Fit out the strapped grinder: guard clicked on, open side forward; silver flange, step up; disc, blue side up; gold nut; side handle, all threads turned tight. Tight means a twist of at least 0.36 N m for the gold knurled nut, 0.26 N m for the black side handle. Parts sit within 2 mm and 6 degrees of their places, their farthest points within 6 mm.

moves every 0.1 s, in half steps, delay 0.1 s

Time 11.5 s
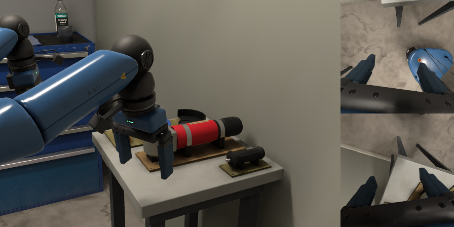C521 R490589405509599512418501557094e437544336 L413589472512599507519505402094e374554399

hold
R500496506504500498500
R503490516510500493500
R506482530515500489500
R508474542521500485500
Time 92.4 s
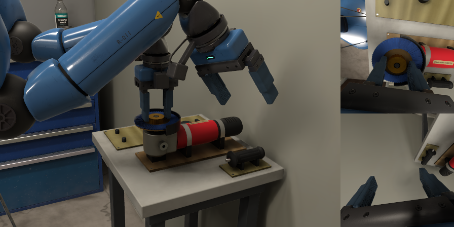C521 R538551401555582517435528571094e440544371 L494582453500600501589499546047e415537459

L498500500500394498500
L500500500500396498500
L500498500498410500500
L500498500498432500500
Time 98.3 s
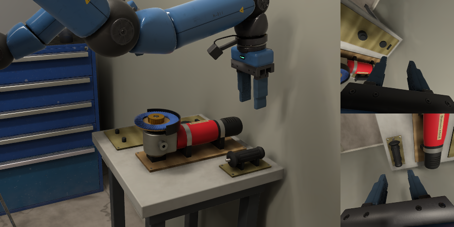C521 R551569446513599506457500590046e477519400 L484550512552582524544450574046e392545470

hold
R498498498 L500500498
hold
hold
hold
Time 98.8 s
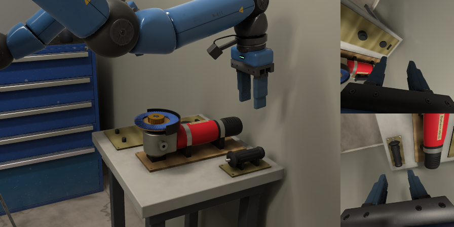C521 R551569446513599506457500590046e476520400 L484550512552582524544450574046e391545470

R500504500 L498504500
R500514500e500516500 L498514500e498516500
R498528498e500532500 L500530500e502532500
R498542498e500542498 L500542500e500540500
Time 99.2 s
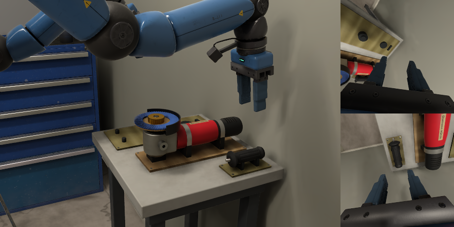C521 R551571446513599506457500590046e476521400 L484553512552582524544450575046e391546470

R502550500e500540498 L500550500e494542498
R502546500e500540500 L500546500e496542498
R500540500e500540500 L500542500e500540500
R498538500e500540500 L500538500e500540500
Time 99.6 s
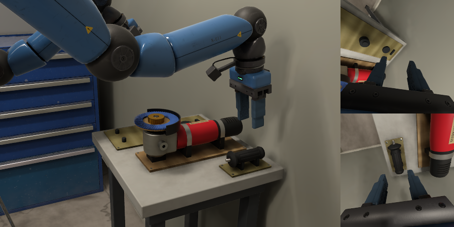C521 R551582446513599506457500590046e476530400 L484563512552582524544450575046e390555470

R498538500e500540500 L498538498e500540500
R500538500e500540500 L500538498e500540500
R500536500e502538500 L500538500e502540500
R500530500e502538500 L500530500e504538502
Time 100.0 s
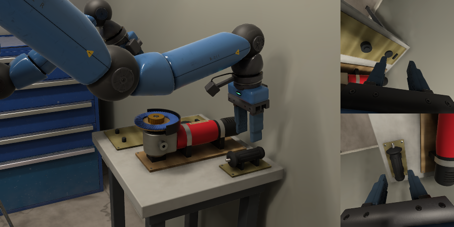C521 R551591446513599506457500590046e476539400 L484572512552582524544450575046e390564469

R500516500e502528500 L500516500e506528504
hold
hold
hold
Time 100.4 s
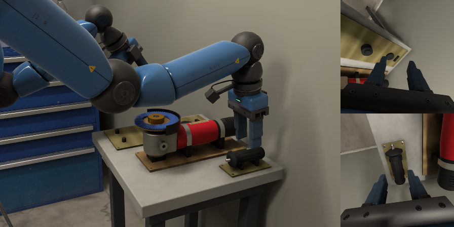C521 R551594446513599506457500590046e476545400 L484575512552582524544450575046e391570470

hold
R500504500
R500514502 L500500500
R500526502
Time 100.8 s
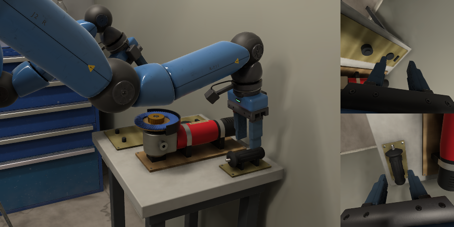C521 R551594446513599506457500590046e476545400 L484575512552582524544450575046e391570470

R500540502
R500546502
R500538502
R500528500
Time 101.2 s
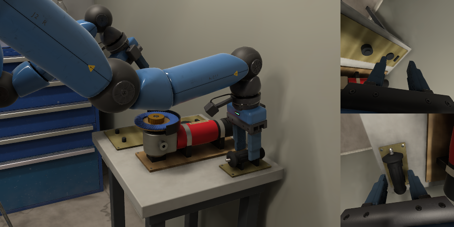C521 R551603446513599506457500590046e476545400 L484575512552582524544450575046e391570470

R500514500
hold
hold
R498500498500500502460
R498500498500500502460
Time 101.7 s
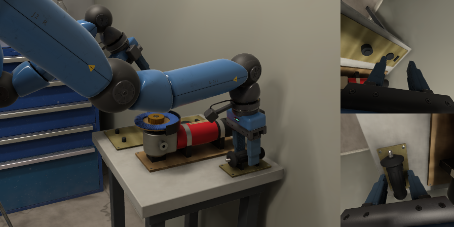C521 R551606447513599506457500590046e476545400 L484575512552582524544450575046e391570470

R500500500500500500460
R500500500500500500461
hold
hold
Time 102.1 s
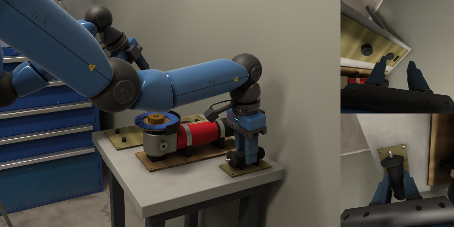C521 R551606446512599506457500590028e477544400 L484575512552582524544450575046e391570470

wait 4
R500484500
R498470500502500500500
R490468497508510498500
R480474491512520495500
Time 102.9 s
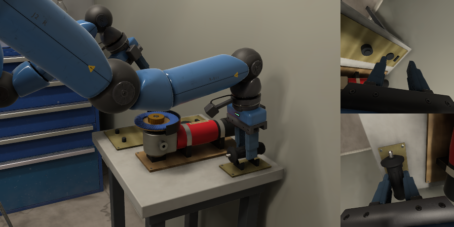C521 R551602446512599507458499591028e476545400 L484575512552582524544450575046e391570470

R471482489516526493500
R467492490520530493500
R467498488520530493500
R469498488520530493500
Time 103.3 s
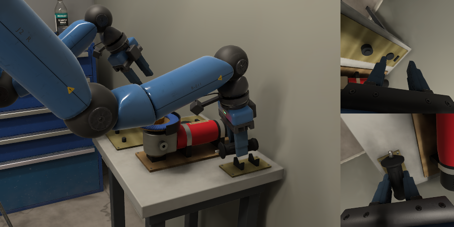C521 R544599444520597517477488597028e467554394 L484575512552582524544450575046e391570470

R469498488520530495500
R469496488520530495500
R469494488520530493500
R467494488520530493500
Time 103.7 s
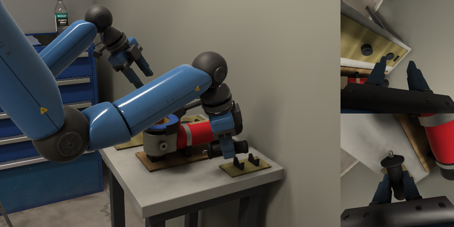C521 R537598441529592525499474596028e456562386 L484575512552582524544450575046e391570470

R467494488520532493500
R469494488520532493500
R471494487518530493500
R471492485518530493500
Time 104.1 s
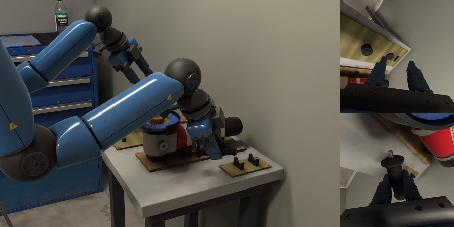C521 R531597438541586530520459589028e444568379 L484575512552582524544450575046e391570470

R469492486520530493500
R469494486520530493500
R469498486520530493500
R469500486520530493500
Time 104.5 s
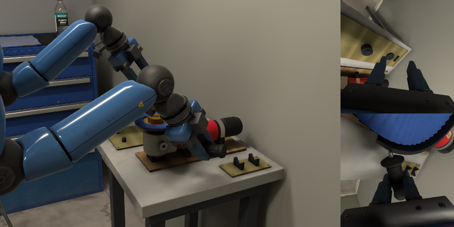C521 R524595435552579532537445575028e432571372 L484575512552582524544450575046e391570470

R469502484520530493500
R469502484520530493500
R469504484520530493500
R471506483520532493500
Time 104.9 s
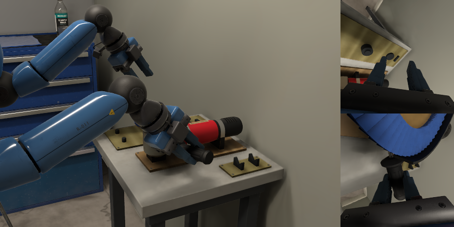C521 R517596431564571529550433555028e421571365 L484575512552582524544450575046e391570470

R469506486520532493500
R471506485518528493500
R477506487516522495500
R484502491512516497500
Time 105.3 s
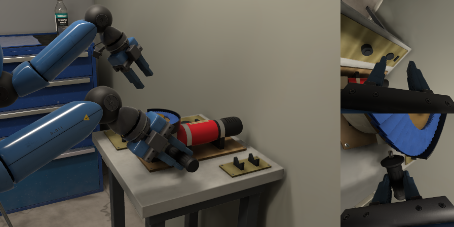C521 R511597428573564524556424533028e414571357 L484575512552582524544450575046e391570470

R492500494506510498500
hold
hold
hold
hold
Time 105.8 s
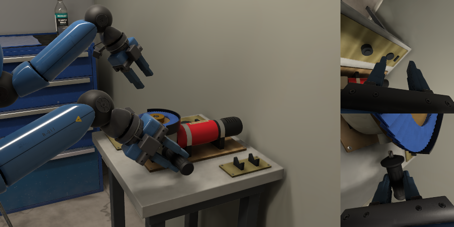C521 R509598427575562522557422527028e412570354 L484575512552582524544450575046e391570470

R494500508
R489500517500500502500
R489500517
R493500514
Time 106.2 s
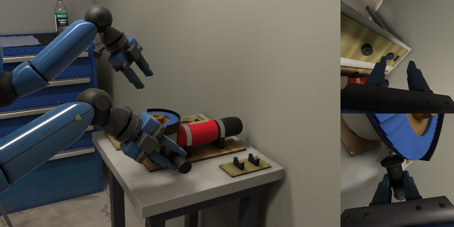C521 R508598429575563522557422527028e413570355 L484575512552582524544450575046e391570470

R495498512
R495498510
hold
hold
